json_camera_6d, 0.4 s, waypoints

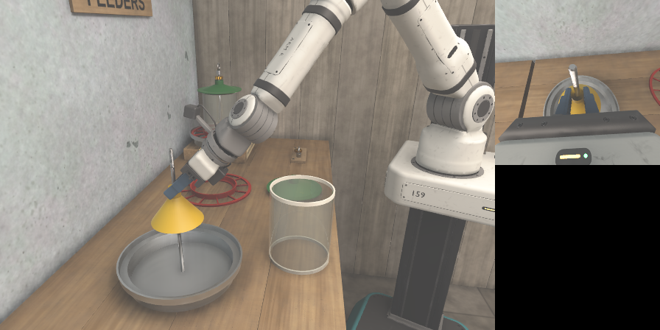R -150 49 708, -72 59 37, 17 -37 91, 22. Base. Camera 1296, -1 -93 -37
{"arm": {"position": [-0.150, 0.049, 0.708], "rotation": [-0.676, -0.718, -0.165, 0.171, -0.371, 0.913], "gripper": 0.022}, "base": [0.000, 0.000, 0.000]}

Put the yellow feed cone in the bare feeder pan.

{"arm": {"position": [-0.147, 0.124, 0.738], "rotation": [-0.681, -0.714, -0.161, 0.171, -0.369, 0.913], "gripper": 0.013}, "base": [0.000, 0.000, 0.000]}
